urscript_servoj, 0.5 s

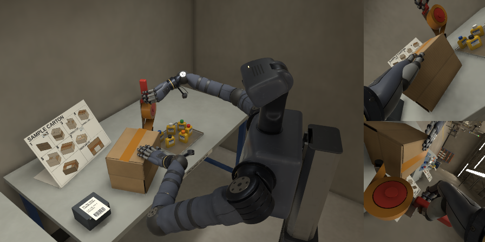R joints 52 61 -35 69 122 -55 -146, 686 -436 338, 95 5 -31, -11 98 -16, 16, tips 16 29 124, 23 61 125, 4 59 125, -13 57 122, -27 56 110. L joints 55 4 -88 89 -5 -62 76, 537 -176 133, 40 -20 -89, -80 40 -45, 32, tips 56 -104 74, 27 -146 94, 4 -156 99, -19 -149 91, -40 -124 84. Torso joints 725. Base. Camera 44 827 1088, 28 -79 -54, -95 -32 -2
servoj([0.9084, 1.0699, -0.6186, 1.1993, 2.1227, -0.9591, -2.5427]) # right
rq_move(214) # right
set_thumb([0.016, 0.029, 0.124]) # right
set_index([0.023, 0.061, 0.125]) # right
set_middle([0.004, 0.059, 0.125]) # right
set_ring([-0.013, 0.057, 0.122]) # right
set_little([-0.027, 0.056, 0.110]) # right
servoj([0.9562, 0.0656, -1.5325, 1.5607, -0.0891, -1.0758, 1.3182]) # left
rq_move(169) # left
set_thumb([0.056, -0.104, 0.074]) # left
set_index([0.027, -0.146, 0.094]) # left
set_middle([0.004, -0.156, 0.099]) # left
set_ring([-0.019, -0.149, 0.091]) # left
set_little([-0.040, -0.124, 0.084]) # left
set_torso([0.725])
set_base([0.000, 0.000, 0.0000])

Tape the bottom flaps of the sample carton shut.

servoj([0.9061, 1.0674, -0.6176, 1.1983, 2.1213, -0.9587, -2.5470]) # right
rq_move(253) # right
set_thumb([0.012, 0.066, 0.107]) # right
set_index([0.020, 0.040, 0.116]) # right
set_middle([0.005, 0.048, 0.120]) # right
set_ring([-0.012, 0.051, 0.120]) # right
servoj([0.9585, 0.0623, -1.5326, 1.5472, -0.0580, -1.0724, 1.3072]) # left
rq_move(209) # left
set_index([0.027, -0.141, 0.099]) # left
set_middle([0.005, -0.151, 0.105]) # left
set_ring([-0.017, -0.146, 0.097]) # left
set_little([-0.039, -0.122, 0.086]) # left
set_base([0.000, 0.000, 0.0001])
